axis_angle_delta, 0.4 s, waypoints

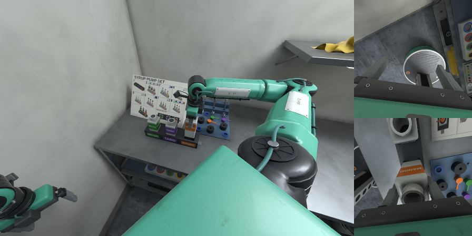R 404 -392 178, 0 0 -100, 56 -83 0, 58. L 437 232 119, 0 0 -100, 0 -100 0, 110. Base. Head -40 44. Camera 117 -53 631, 55 -46 -70, -64 -77 0

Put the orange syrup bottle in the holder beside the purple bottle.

right position: 0.0 0.1 -1.3; rotation: -0.99 0.12 -0.03 0.1; gripper: 5.4
left position: 0.0 0.0 0.0
base: 0.0 0.0 0.0
